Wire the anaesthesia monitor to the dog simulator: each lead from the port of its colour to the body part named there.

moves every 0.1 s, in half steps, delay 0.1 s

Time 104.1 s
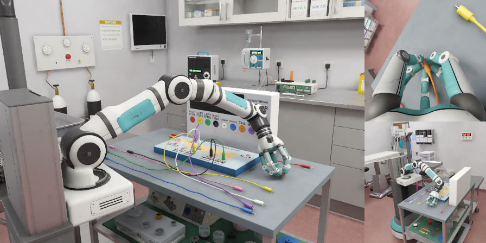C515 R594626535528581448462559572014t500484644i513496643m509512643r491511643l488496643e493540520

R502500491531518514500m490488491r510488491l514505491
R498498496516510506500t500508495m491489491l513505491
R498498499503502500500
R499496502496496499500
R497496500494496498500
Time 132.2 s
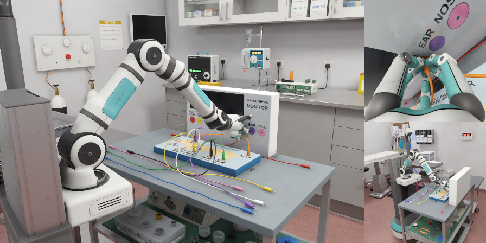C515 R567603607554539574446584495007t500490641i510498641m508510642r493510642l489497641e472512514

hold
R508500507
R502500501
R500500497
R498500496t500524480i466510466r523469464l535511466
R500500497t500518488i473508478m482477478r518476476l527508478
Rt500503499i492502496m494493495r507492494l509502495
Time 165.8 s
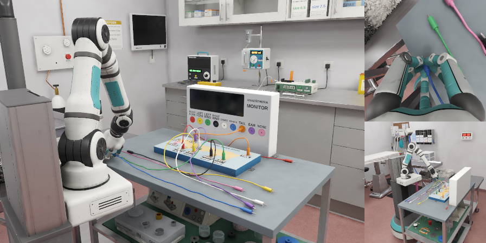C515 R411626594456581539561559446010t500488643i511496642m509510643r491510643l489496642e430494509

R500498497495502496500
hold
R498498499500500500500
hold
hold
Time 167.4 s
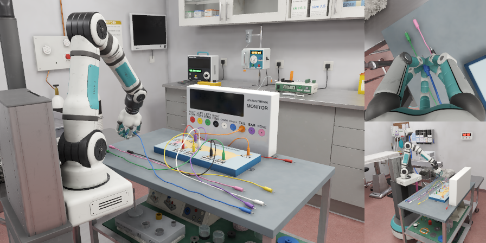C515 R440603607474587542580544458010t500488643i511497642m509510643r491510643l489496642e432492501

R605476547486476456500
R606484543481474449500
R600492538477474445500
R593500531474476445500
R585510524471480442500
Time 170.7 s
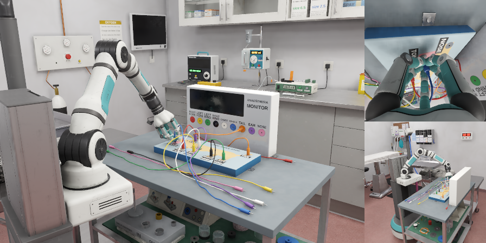C515 R489617622547588499588453498008t500490643i510497642m509509643r491509643l490496642e439512536

R501526496t500526478i464511463r526469461
R503532497l535511464
hold
R504520495
hold
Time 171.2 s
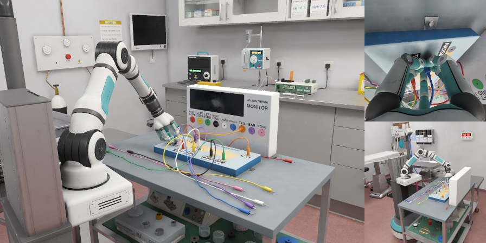C515 R489620622547588500588453498007t500493641i509499641m510509643r489508643l490498641e439513537

hold
R504512495
R504504495
R504498495
R504496495t500523480i465510465m474469462r526470461l535510465
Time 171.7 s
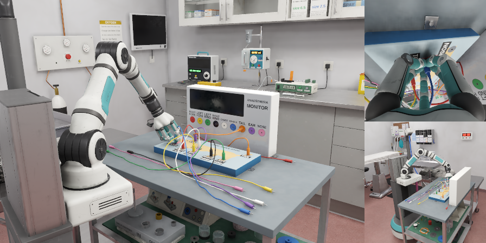C515 R489620622547588499588453498007t500492641i509499641m510509643r489508643l490498641e439513537

Rt500516487i473507477m479476474r522476473l527508477
R503500497t500501499i492501496m491492494r509493493l508502496
R503498497t500489505i508496505m501506503r499507503l492497505
R501494496t500487505i511495505m503509503r498509503l489496505
R501488496t500490504i512495505m502509503r498509503l488496505
R500480497t500492504i507498503m502506502r499507502l493498503
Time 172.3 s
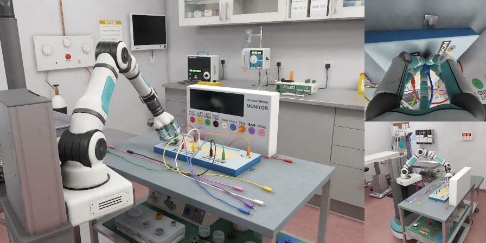C515 R489619622547588499588453498019t500484644i516495645m511515646r488514646l483494645e439512536

R500484497t500494503i502499501m501501501r500503501l498500501
Rt500499501r501500500l501501500
Rt500501499i499501499
hold
R498496499t500500499i501500500m500501500r499501500l499500500
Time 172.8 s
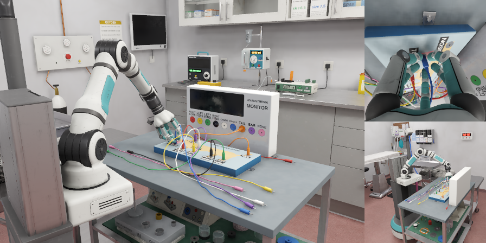C515 R489617621547588499588453498027t500479647i520493647m513517647r488517647l480494647e439511535

R494484498503500500500t500496500i504499500m502503500r498503500l496499500
R489466498506498500500
R480446496507496498500
R470430495510494498500
R457410497514496499500
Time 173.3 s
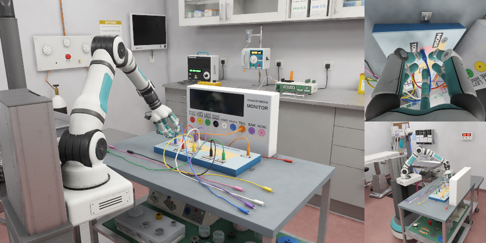C515 R486609622548588504588452498033t500475647i523493646m514520647r486520647l476493647e437508531

R445398499517498502500
R433398500523504507500
R425406498528512514500
R412420500528522522500
R402438502526528531500
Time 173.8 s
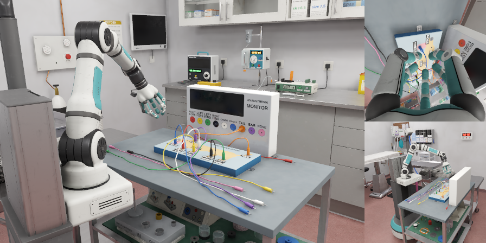C515 R468583622542588521590460484034t500475647i524493647m515520647r486520647l476493647e430497514

R393468504521532537500
R387498504514534542500
R388528506505532539500
R397552505497530537500
R405570505491528532500
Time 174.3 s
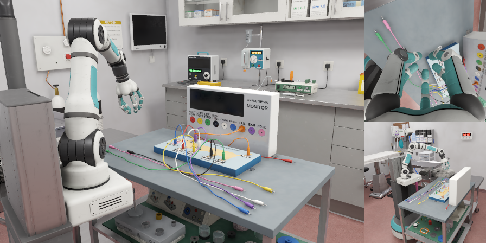C515 R435583624515596522587498451034t500475647i524493647m515520647r486520647l476493647e425495512

R415582505486524528500
R421592505483520522500
R431594503484516518500
R445588502485510511500
R462578501486504507500
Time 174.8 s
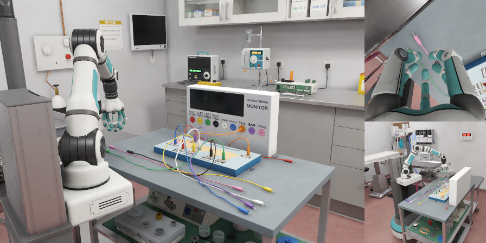C515 R414607626500600506576504436034t500475647i524493647m515520647r486520647l476493647e421504528

R479560500490500502500
R490544499494500500500
R496522499
hold
hold
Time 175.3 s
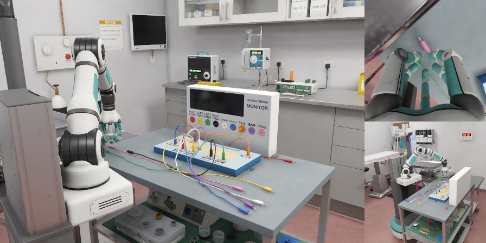C515 R411618626499600501576501435034t500475647i524493647m515520647r486520647l476493647e419509534

hold
hold
R496508510
R494518522
R493526526500502500500
R493528523
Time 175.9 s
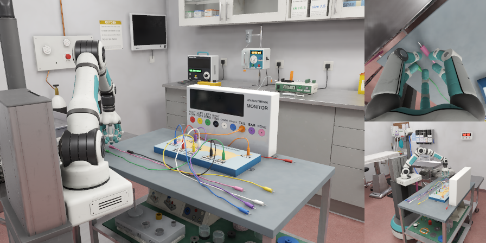C515 R410622630499600501576501435034t500475647i524493647m515520647r486520647l476493647e419513539

R495528514500502500500
R499524504t500502500i498500500m498498500r501498500l503501500
R500518497t500505500i495501500m497495500r503496500l506502500
R500510497t500505500r503496500
R498504499t500501500i499500500m499498499r501499500l502500499
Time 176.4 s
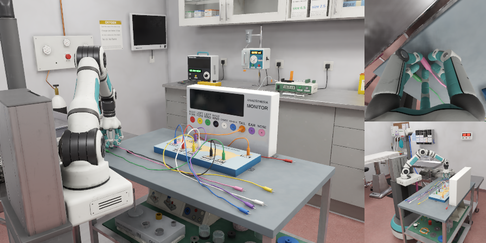C515 R409628632499600501575501434028t500478647i521493647m513518647r487518647l479494647e418516542

R497502500r500499499l501500499
hold
Ri500500499
Rt500501499i498501499m498498499r502499499l501500499
R500496497503500503500t500501500
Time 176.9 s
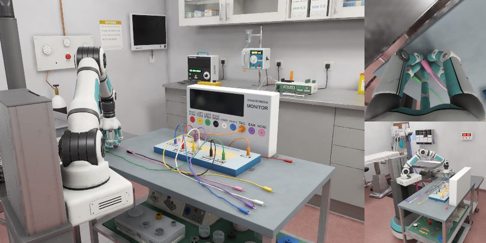C515 R409628633499600501575501434027t500478646i521493646m513517646r487517646l481494646e418517543

R501494496511500512500l501500500
R504492493521500524500r501499500
R505490491529500534500
R508490491532500539500
R509492492531500535500
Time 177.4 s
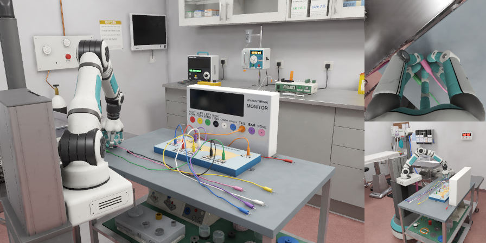C515 R409627632476595520571532437025t500479646i519494646m512515646r487516646l482494646e424509535

R508494494529500531500
R507496492526500531500
R505496494517500520500
hold
hold
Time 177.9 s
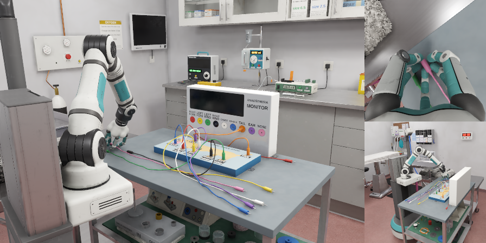C515 R410626632458583537562556445025t500479646i519494646m512515646r487516646l482494646e429507532

R500498497
hold
hold
R501496496512500513500t500502499i498501500m498498499r502498499l502501499
R502496494524500527500t500507496i491503496m493492495r507492495l509503495
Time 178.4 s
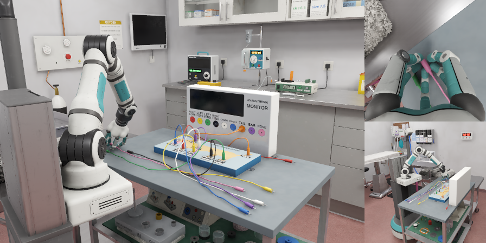C515 R410626632454580539560560447024t500480646i519494646m512515646r488516646l482494646e430507532

R507496492529500534500t500512493i484505491m489486490r512485490l517506490
R508492491532500536500t500515491i481506487m486483486r514482486l519506487
R508490494529500531500t500511494i486505490m490487490r509488490l515505490
R505492497517500517500t500508496i486505490m493489492r506491493
R500496497508500507500m494490493l515503490
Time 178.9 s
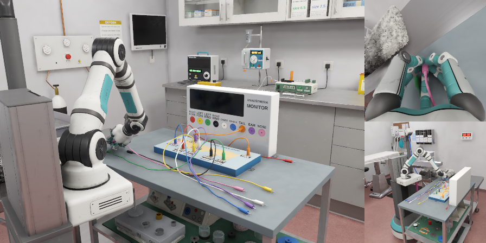C515 R412624631436554556540584465008t500487642i512496642m506509642r494509642l489497642e437510534

Rr505491494l516503490
hold
Ri485504491m494489493
R498500499491500492500
R493506502476500473500i485504490l516503489
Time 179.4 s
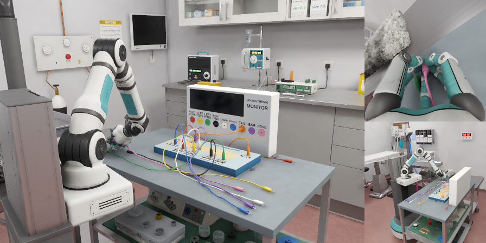C515 R411624631437555555541583463008t500487643i512496642m507509642r493508642l489497642e437510534

R489504504468500464500t500507496r506492494
R492500503471500464500
R496498505474500466500l516504489
R497498503479500476500
R499498502491502489500i484504489
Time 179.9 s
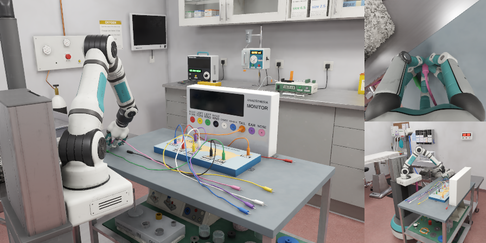C515 R410626632457582538562557447008t500487643i512496642m507509643r493508642l489496642e430507532

Rl517504488
R501498496500500500500r506493495
hold
hold
R501484496503500500500
R507468495504500498500
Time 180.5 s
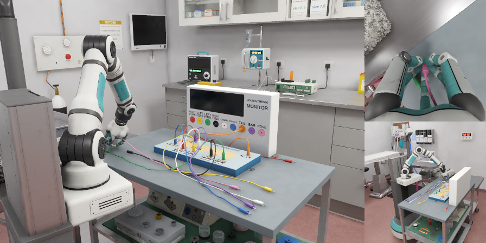C515 R410626632459584536563555445008t500487643i512496642m507509643r493509642l489496642e429506531

R521450494505500497500i483504488m495489493r505493495
R535438494507498495500
R559430496507494492500
R582432501505490488500
R597442505502486483500i483504487l518503487
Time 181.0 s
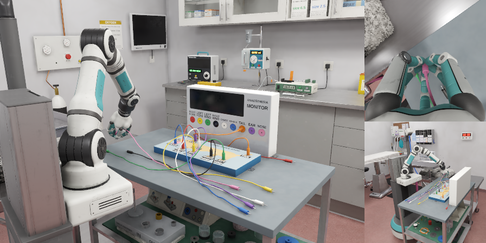C515 R418612631461583540566555449008t500487643i512496642m507509643r493509642l489496642e431502524

R604456506496482478500
R608466507490482475500
R610474509488482474500i482504487r504494496
R611482510485482471500
R611490510484482470500
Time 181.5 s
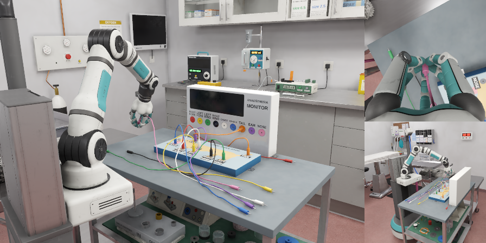C515 R451601634475593528585535460008t500487643i512496642m507509643r493509642l489496642e440505526

R611498510480484469500
R608506510477488469500t500509495i486505491m490488490r510488490l515505490
R606518510477490469500
R600528511478492470500
R583538509482496478500
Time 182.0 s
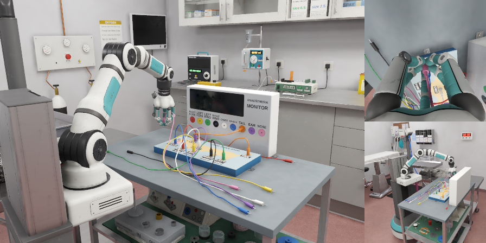C515 R482603636500600507595502468007t500487643i512496642m507509643r493508642l489496642e448519540

R564546506486500485500
R538544502491500492500
R516536500495500496500
R504520498
hold
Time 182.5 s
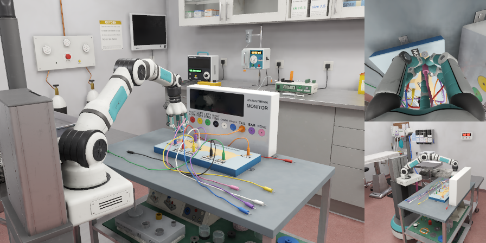C515 R495614638509600497594490469007t500487643i512496642m507509643r493508642l489496642e452529547

R500498497500500500500
hold
hold
R498500499
R498504499
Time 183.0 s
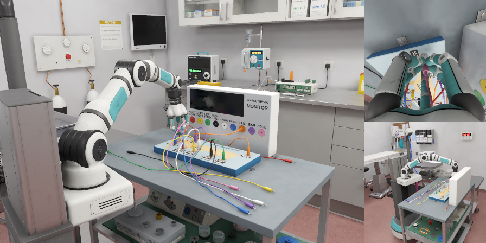C515 R495615638510599496594490469007t500487643i512496642m507509643r493508642l489496642e452529547

R497510497
R498514496
R500514497
R500512497
R500510497
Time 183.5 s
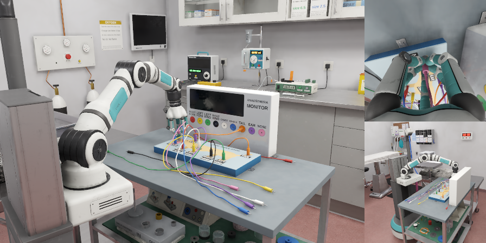C515 R495618638510599496594490469007t500487643i512496642m507509643r493508642l489496642e452530548

R500508497
R500506497
hold
hold
R500498497
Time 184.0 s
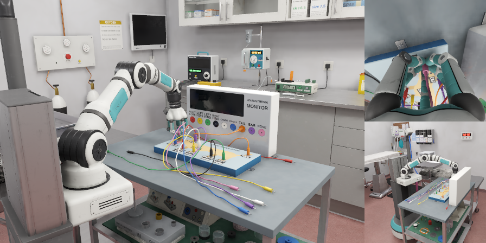C515 R495620638510599497594490469007t500487643i512497642m507509643r493508642l489496642e452531548

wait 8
Rt500508496i487504492m491488491r508490492l514505492
Rt500503499i494502497m496495497r504496497l506502497
R500494497t500496502i503499502m502503502r498504502l497499502
R500490497t500493503i507497504m505507503r495508504l492497503
R500484497t500493503i507497504m505507503r495508504l492497503
R500480497m504506503l494498503
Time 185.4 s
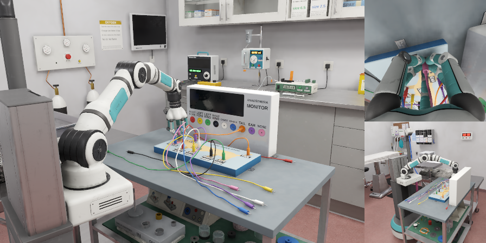C515 R495619638510599496594490469014t500484645i515496644m509512644r491511644l486496644e452531548

R500478497t500499501i502499501m501502501
R500478497l500500501
R500482497
hold
Rr501500500
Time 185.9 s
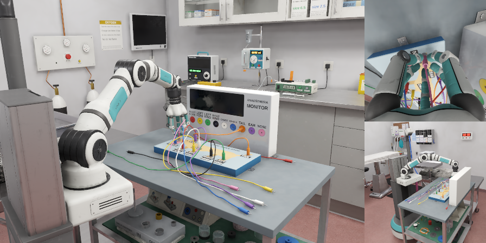C515 R495614638510599496594490469025t500480647i519494647m512516647r488517647l481494647e452529547

Rt500502500i499501500m499499500r501499500l502501500
R500496497t500505500i495502500m497496500r503496500l506502500
Rt500505500r503496500
Rt500505500i495502500m497496500r503495500l506502499
Rt500505500i495502500m497496500r503495500l506502499
Rt500505500i495502500m497496500r503495500l506502500
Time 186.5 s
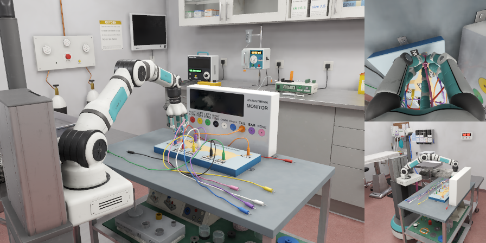C515 R495614638510599496594490469015t500485647i515495647m509513647r490513647l486496647e452529547

Rt500502500i494502500m497496500r504495500l501500500
Rt500504498i495501498m497496498r503496498l505501498
Rt500511494i485504491m491488492r509488491l515505491
Rt500518490i477507484m486481485r514481484l524508484
Rt500520488i474508481m485478482r516478481l526509481
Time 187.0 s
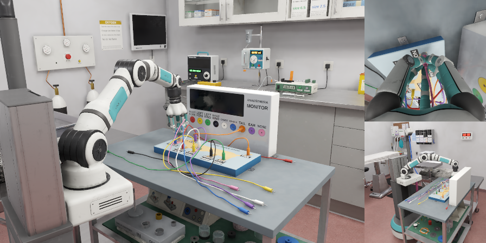C515 R495614638510599496594490469008t500488647i512496647m507510647r493509647l489496647e452529547

Rm485479482
Ri475508482r516479482
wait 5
R500500497t500522485i470509476m482475477r519475476l530509476
R500504497t500532474i459513459m475465459r526465458l541513458
R500512497t500536468i455514450m473462450r528462449l545514449
R500520497i455514449r528462449l545514449
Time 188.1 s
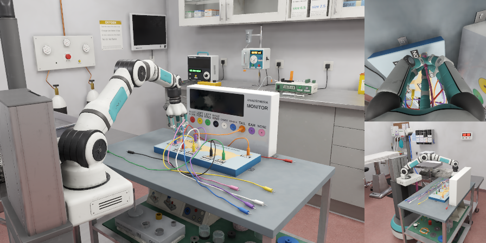C515 R494614638510599497594490469007t500490647i511497647m507510647r493509647l490497647e452529547

R501526496m473462450
R501530496
R501526496
hold
hold
